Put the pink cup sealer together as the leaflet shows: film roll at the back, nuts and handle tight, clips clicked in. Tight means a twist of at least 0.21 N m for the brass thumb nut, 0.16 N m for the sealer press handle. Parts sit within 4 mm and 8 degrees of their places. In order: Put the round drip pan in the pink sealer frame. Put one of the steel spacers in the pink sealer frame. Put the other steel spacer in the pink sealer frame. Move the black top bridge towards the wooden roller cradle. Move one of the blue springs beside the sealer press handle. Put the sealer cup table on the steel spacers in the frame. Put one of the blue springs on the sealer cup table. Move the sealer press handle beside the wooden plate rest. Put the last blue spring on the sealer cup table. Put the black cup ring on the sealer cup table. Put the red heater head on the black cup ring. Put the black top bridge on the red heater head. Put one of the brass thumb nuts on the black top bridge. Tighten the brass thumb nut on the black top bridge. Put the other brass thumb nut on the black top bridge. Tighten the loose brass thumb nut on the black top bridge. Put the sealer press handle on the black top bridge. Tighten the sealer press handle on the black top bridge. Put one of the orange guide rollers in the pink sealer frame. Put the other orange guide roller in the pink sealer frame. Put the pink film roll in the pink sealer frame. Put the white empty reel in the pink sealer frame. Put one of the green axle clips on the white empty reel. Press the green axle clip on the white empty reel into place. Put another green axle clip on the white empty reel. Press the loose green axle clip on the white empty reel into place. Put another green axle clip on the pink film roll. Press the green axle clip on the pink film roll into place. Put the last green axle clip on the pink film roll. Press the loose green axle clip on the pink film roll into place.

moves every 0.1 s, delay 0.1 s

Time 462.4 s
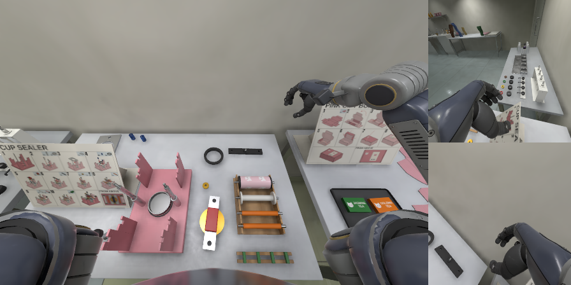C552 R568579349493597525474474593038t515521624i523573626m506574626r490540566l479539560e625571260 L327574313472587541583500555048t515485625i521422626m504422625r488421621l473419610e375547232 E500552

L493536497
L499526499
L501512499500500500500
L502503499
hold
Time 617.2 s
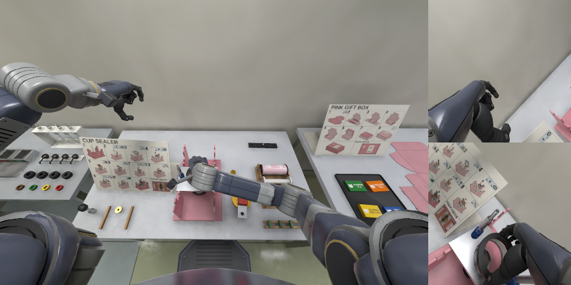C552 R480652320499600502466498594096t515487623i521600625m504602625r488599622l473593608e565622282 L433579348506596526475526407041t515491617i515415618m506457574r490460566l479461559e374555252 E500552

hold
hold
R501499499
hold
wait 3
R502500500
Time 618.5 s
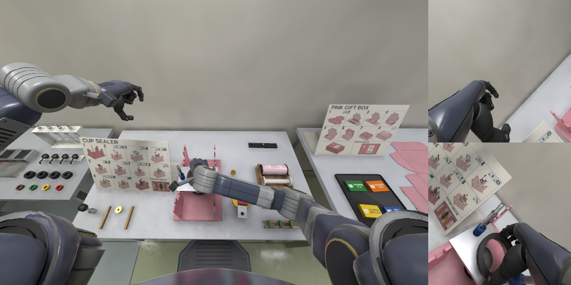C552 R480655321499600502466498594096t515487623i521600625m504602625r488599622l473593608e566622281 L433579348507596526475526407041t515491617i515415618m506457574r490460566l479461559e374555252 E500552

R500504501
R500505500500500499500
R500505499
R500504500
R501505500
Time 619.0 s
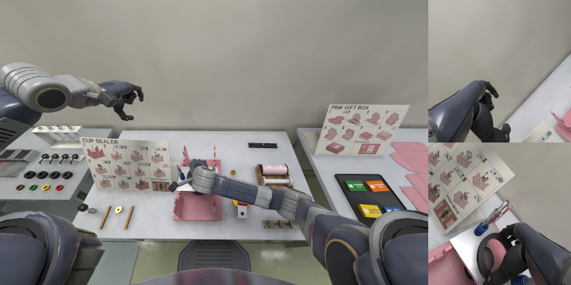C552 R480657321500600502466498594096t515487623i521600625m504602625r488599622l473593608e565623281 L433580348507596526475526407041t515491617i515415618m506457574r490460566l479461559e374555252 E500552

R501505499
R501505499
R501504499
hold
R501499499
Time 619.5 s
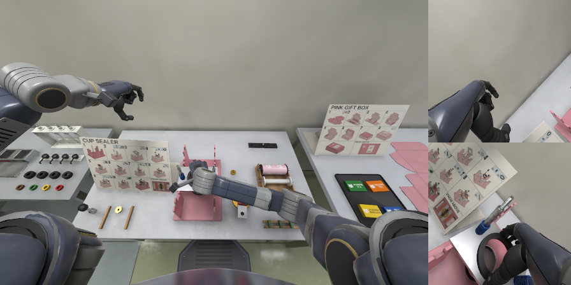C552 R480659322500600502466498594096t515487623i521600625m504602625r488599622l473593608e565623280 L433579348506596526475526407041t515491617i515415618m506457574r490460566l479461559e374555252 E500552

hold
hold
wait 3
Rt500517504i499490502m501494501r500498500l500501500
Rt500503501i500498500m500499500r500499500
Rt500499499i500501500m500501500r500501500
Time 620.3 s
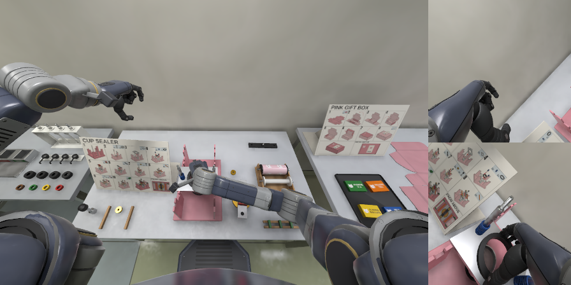C552 R480659321500600502466498594096t515486622i521601625m504603625r488599622l473594607e565623280 L433579348507596526475526407041t515491617i515415618m506457574r490460566l479461559e374555252 E500552

Rt500498499i500503500m500503500r500503500l500502499
Rt500497498i500503500m500504500r500503500l500503499
Rt500493496i500506498m500508497r500509498l500507497
Ri500511495m500511495r500513495l500513493
Rt500498498i500509495m500507496
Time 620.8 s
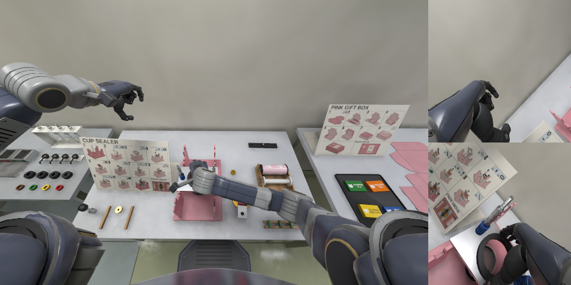C552 R480659321500600502466498594096t515480619i521607624m504609623r488606621l472599605e565623280 L433579348507596526475526407041t515491617i515415618m506457574r490460566l479461559e374555252 E500552

Rt502501500
Rr500502499l500504497
Rt499501501r500501500l499504497
Rt499500500
Rt501500499
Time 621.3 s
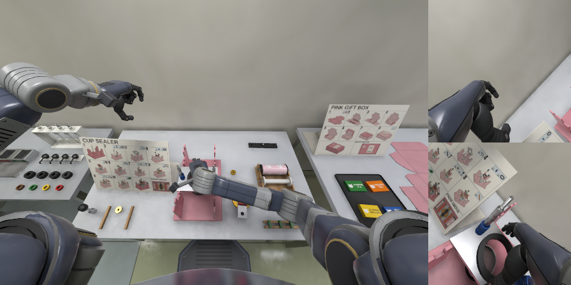C552 R480659321500600502466498594096t516480619i521614619m504615620r488615617l473609599e565623280 L433579348507596526475526407041t515491617i515415618m506457574r490460566l479461559e374555252 E500552

Rt500500499l499503497
Rt499500500
R501499499e502497504
Re505490515
Re507483524
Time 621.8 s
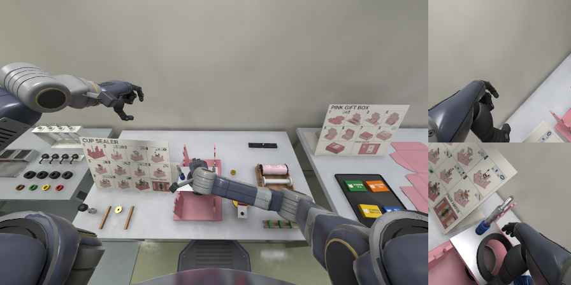C552 R480659321500600502466498594096t515480619i521614619m504615620r488615617l472609599e566621283 L433580348507596526475526407041t515491617i515415618m506457574r490460566l479461559e374555252 E500552

Re506479527
Re505477527
Re503475527
Re502477523
hold
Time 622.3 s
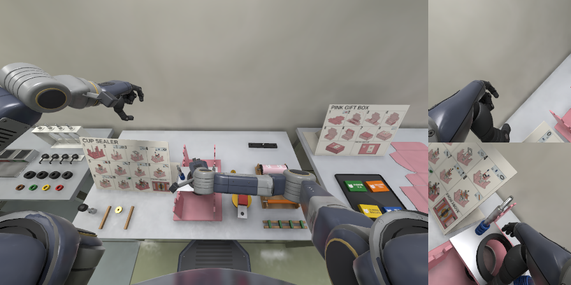C552 R480659321500600502466498594096t515480619i521614619m504615620r488615617l472609599e568609297 L433580348507596526475526407041t515491617i515415618m506457574r490460566l479461559e374555252 E500552

hold
R501484499
R501467499e499489510
R501457499m500500501e497484514
R501452499e495483515
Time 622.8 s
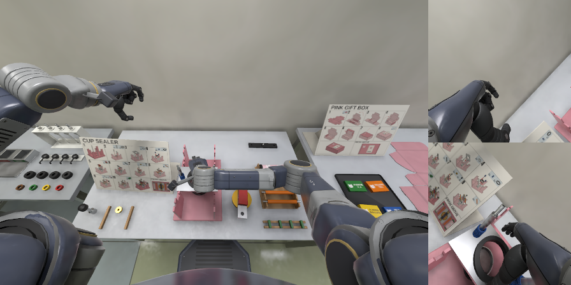C552 R480650321500600502466498594096t515480619i521614619m504615620r488615617l472609599e568605301 L433580348507596526475526407041t515491617i515415618m506457574r490460566l479461559e374555252 E500552

R501450499e493482515
R500450499e491481515
R500453499e490481514
R501458499e491482512
R501467499e492485509
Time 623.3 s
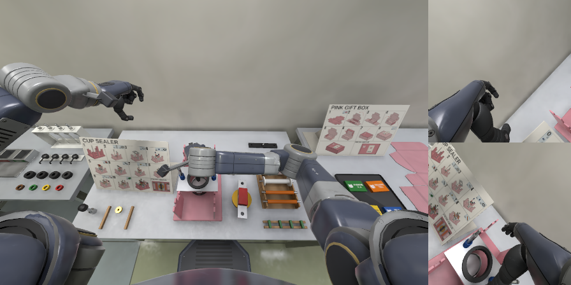C552 R480624321500600502466498594096t515480619i521614619m504615621r488615617l472609599e563594309 L433580348507596526475526407041t515491617i515415618m506457574r490460566l479461559e374555252 E500552

R501477499e495489507
R501488499
hold
hold
hold
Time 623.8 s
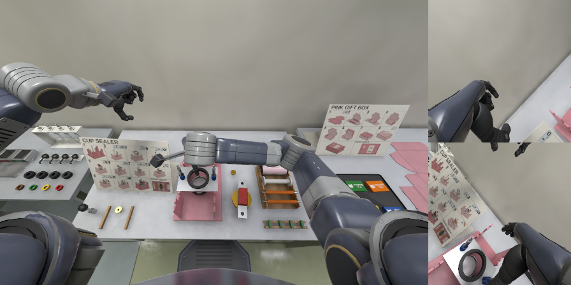C552 R480615321500600502466498594096t515480619i521614619m504615621r488615617l472609599e561591310 L433579348507596526475526407041t515491617i515415618m506457574r490460566l479461559e374555252 E500552

hold
R515500495500492500500t500504503i500496503m500495503r500496503l500493505
R530500490500484500500t500512506i500489506m500487504r500488504l500487508
R540500487499479500500t500513505i500488506m500487504r500487504
R544499486499476500500t500514503i500486504m500488502r500488502l500490505e562506471
R545500486499475500500i500489501m500488500r500488501l500495502e563504463
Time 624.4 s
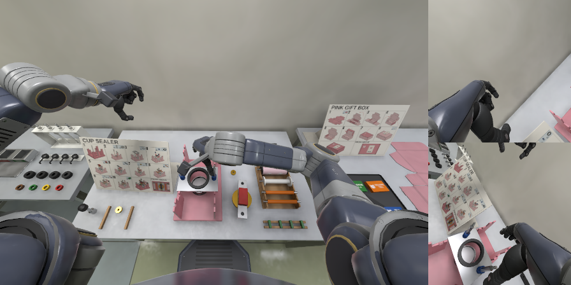C552 R495616317500600501440499580093t515493624i521601626m504601626r488601622l472595607e584595302 L434580348507596526475526407041t515491617i515415618m506457574r490460566l479461559e374555252 E500552

R545500486499475500500t500504500i500489500m500489500r500488500l500496501e558503456
R544501486499475500500t500502500i500492499m500495500r500496500e552503452
R544502487500475500500t500504500i500496500m500496500r500496500
R545507487499475499500t500505500i500498500
R544514487499475499500t500504500
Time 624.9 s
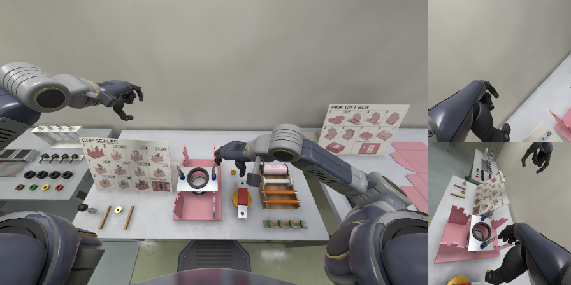C552 R519617310500600500410500543073t515501625i521589626m504590625r488590622l472591608e610596275 L433579348507596526475526407041t515491617i515415618m506457574r490460566l479461559e374555252 E500552

R540526488499477500500t500499500
R535537490499481500500t500506500i500496500m500498500
R525546493500486500500t500502500i501500500m501500500e501512462
R516552495500491499500t500508500i500497500m500498500e496511471
R509554497500495499500t500499500i500502500m500501500e492513479
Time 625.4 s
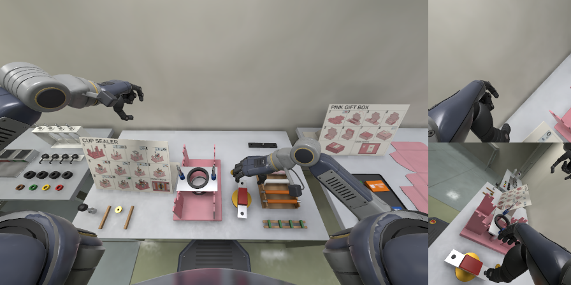C552 R535638305499600500401499514067t515506625i521587626m504588625r488589622l472591608e613603251 L433579348506596526475526407041t515491617i515415618m506457574r490460566l479461559e373555252 E500552

R504554498t500499500
R501552498
R500547499
R500537499
R501526499
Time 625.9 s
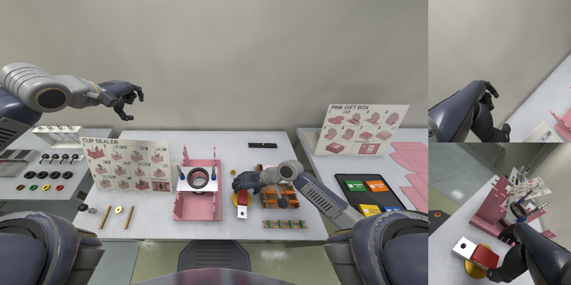C552 R536665305500600499401500512068t515505625i521589626m504589625r488589622l472591608e608610244 L433579348506596526475526407041t515491617i515415618m506457574r490460566l479461559e374555252 E500552

R501513499
hold
hold
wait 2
R500512500500499500500t500503500i500496500m500496500r500496500l500493501
R500525500t500511500i500489500m500488500r500488500l500484501
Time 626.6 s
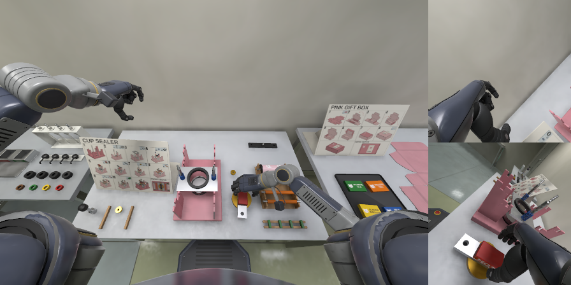C552 R536669305500600500401500512068t515505625i521588626m504589625r488589622l472591608e607611244 L433579348506596526475526407041t515491617i515415618m506457574r490460566l479461559e374555252 E500552

R500526499i500489500m500488500
R501521499t500510500i500489500m500488500r500488500l500488500
R501512499t500509500i500488500m500488500r500488500l500495500
Rt500510500i500494500m500498500r500495500l500495500
Rt500500499i500499500r500499499l500499500
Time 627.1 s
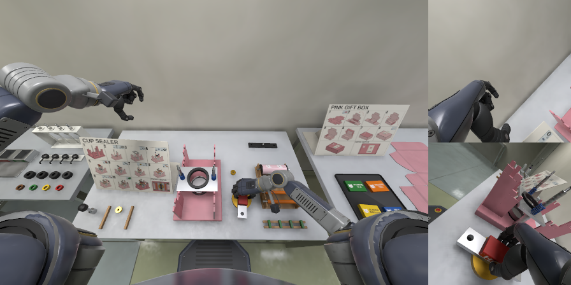C552 R535679305500600500401500511041t515517625i521573626m504573626r488573622l472573609e605614244 L433580348506596526475526407041t515491617i515415618m506457574r490460566l479461559e374555252 E500552

Rt501515496i500493498m500497498r500497499l500499500
Rt502530491i500484496m500491497l501498500
Rt504540486i499478493m500488496r500495499
R501500499t503538487r500494499
Rt503539486i499477494m501487497l500497500
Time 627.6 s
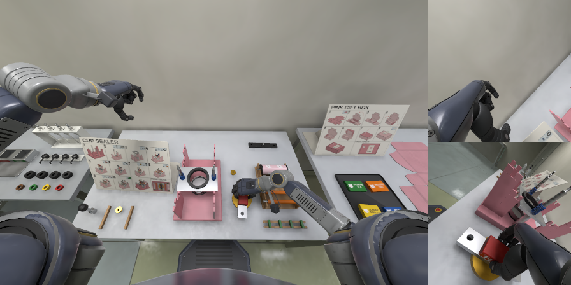C552 R536680305500600500401500511038t516520624i521573625m504573625r487573622l472572609e605614244 L433580348506596526475526407041t515491617i515415618m506457574r490460566l479461559e374555252 E500552

hold
hold
R501488499t503540485i500477493
R501477499
R499473499
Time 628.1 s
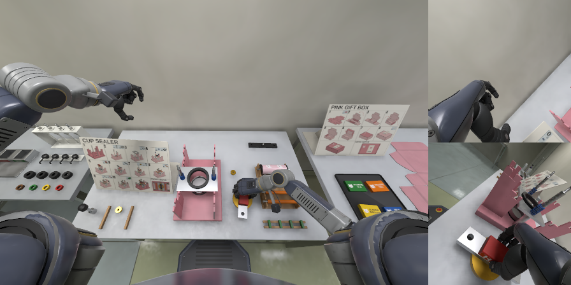C552 R536675305500600499401500511038t516520624i522572626m504572626r487572622l472571609e606612243 L433580348506596525475526407041t515491617i515415618m506457574r490460566l479461559e373555252 E500552

R499475498
R499483499
hold
hold
hold
Rm500488496r501494499l501497500
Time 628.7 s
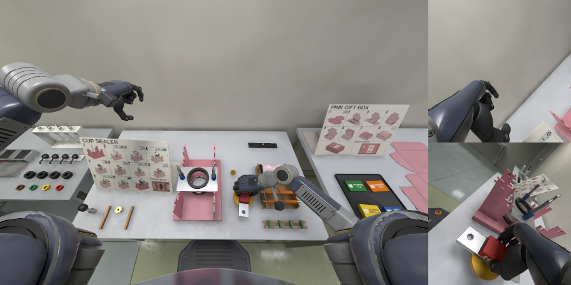C552 R536670305500600499401500511038t516520624i522572626m504572626r487572622l472571609e607611244 L433579348506596526475526407041t515491617i515415618m506457574r490460566l479461559e374555252 E500552

hold
hold
R499497499
hold
hold
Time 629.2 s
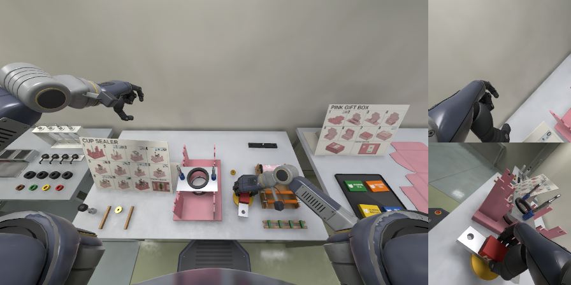C552 R535670305500600499401500511038t517519624i522572626m504572626r488572622l473569609e607611244 L433579348506596526475526407041t515491617i515415618m506457574r490460566l479461559e374555252 E500552

hold
R500481498t500540485r500494498
R500463498
R500452499
R500448499
R499445500500501500500
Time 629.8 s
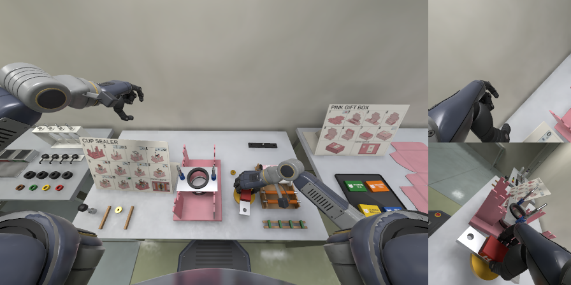C552 R535654305500600500401500511038t516519624i522572626m504572626r487571622l473569609e611607247 L433579348506596526475526407041t515491617i515415618m506457574r490460566l479461559e373555252 E500552

R498445500500502500500
R494446501500504500500e509485523
R489448502500508500500e507484528
R482451504500514499500e504485535
R475456506501518499500e498485543
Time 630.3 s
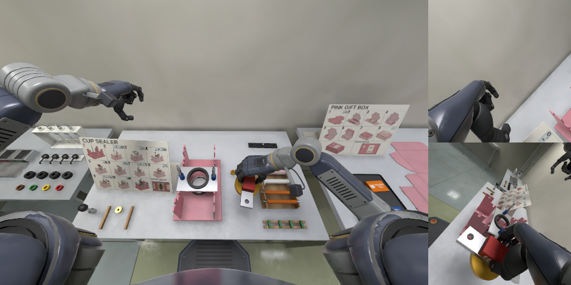C552 R532626306500600500402500521038t516519624i522572626m504572626r487571622l473569609e614599260 L433580348506596526475526407041t515491617i515415618m506457574r490460566l479461559e373555252 E500552

R471466508501521499500e493486547
R469475509500523500500e488486548
R469483509500524500500e482487548
R469488509501524500500e474489548
R468489509501525500500e466490549
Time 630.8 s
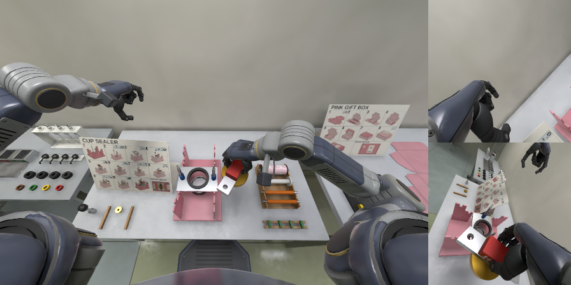C552 R516613311502600500419502558038t516519624i522572626m504572626r487571622l473569609e605592286 L433580348506596526475526407041t515491617i515415618m506457574r490460566l479461559e374555252 E500552

R468489509501525500500e460488549
R468489509501524500500t499540485r501495499e455486546
R469489508501524500500e450484541
R469489508501524500500e447485534
R469490508500524500500e445485527
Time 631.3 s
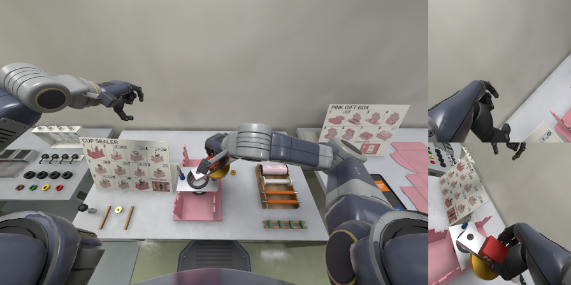C552 R499608316502600500453501588038t516519624i522572626m504572626r488572622l473569610e579585309 L433580348506596525475526407041t515491617i515415618m506457574r490460566l479461559e374555252 E500552

R469492508500524500500e449476523
R470496508501523500500e455468519
R476510506501519500500e465474511
R483525504501514500500e477485505
R492527502501508500500e488497501
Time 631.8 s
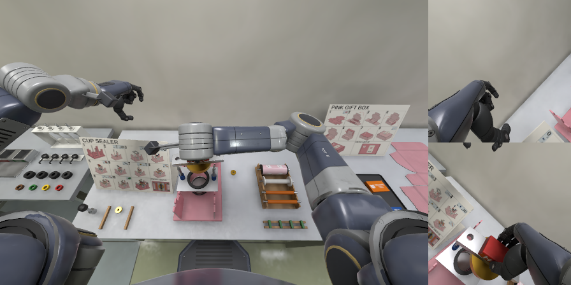C552 R483611321503600500491501600038t515519624i522572626m504572626r488572622l473569609e557573317 L433580348507596526475526407041t515491617i515415618m506457574r490460566l479461559e374555252 E500552

R499520500e497505499
R501509498e500505499
Re500500500
hold
hold
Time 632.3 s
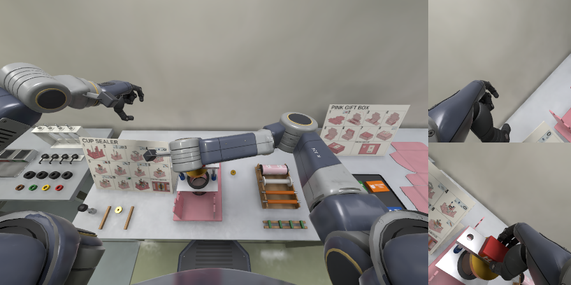C552 R481619321503600500496500600038t515519624i522572626m504572626r488572622l473569609e556575316 L434580348506596526475526407041t515491617i515415618m506457574r490460566l479461559e374555252 E500552

R501497499
hold
R503497499
R503496499
hold
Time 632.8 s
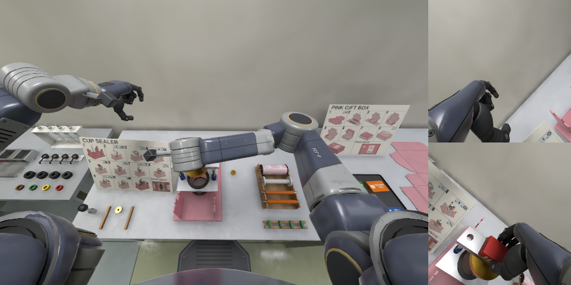C552 R482619322503600500496500600038t515519624i522572626m504572626r488572622l473569609e557575316 L433580348507596526475526407041t515491617i515415618m506457574r490460566l479461559e374555252 E500552

hold
hold
R500502498499501500500
R499507498498503500500
R499510498
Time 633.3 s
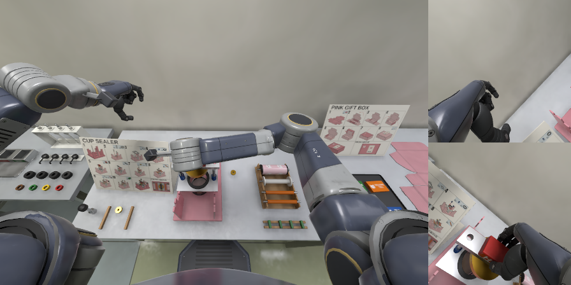C552 R481621321503600499498502600038t515519624i522572626m504572626r488572622l473569609e556576316 L433580348507596526475526407041t515491617i515415618m506457574r490460566l479461559e374555252 E500552

R500510498
R501509498e500503499
R502507499t501540485i498478493r501494498l499498499e501500500
R501502499
hold
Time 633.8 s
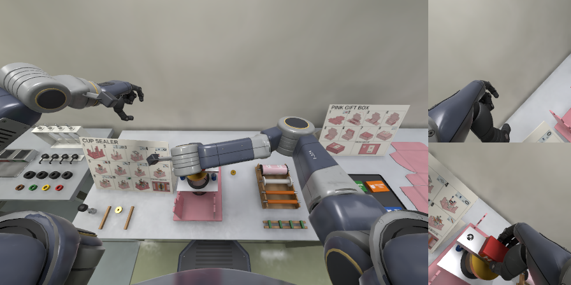C552 R481626321503600498498502600038t515519624i520572625m504572626r488572622l472568609e556578315 L434579348507596526475526407041t515491617i515415618m506457574r490460566l479461559e374555252 E500552

hold
hold
R501498499
R501500499500500499500
R501502499500499499500
R501502498
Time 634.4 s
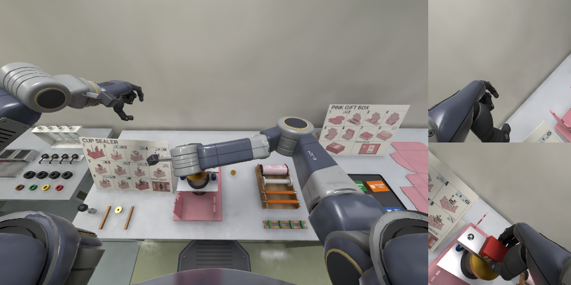C552 R481628321504600498498502600038t515519624i520572625m504572626r488572621l472568609e555578315 L433579348507596526475526407041t515491617i515415618m506457574r490460566l479461559e374555252 E500552

R501502499
R501502499
R501501499
hold
hold
